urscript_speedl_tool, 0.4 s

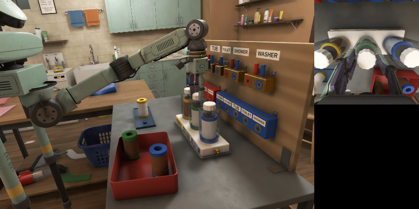R 145 244 727, 0 100 0, 17 0 -98, 52. Base. Camera 435, -3 35 94, 100 9 0

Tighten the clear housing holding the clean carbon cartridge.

speedl(in_tool([0.000, 0.000, 0.000, 0.00, 0.01, -2.21]), a=5)
rq_move(144)
set_base([0.000, 0.000, 0.000])
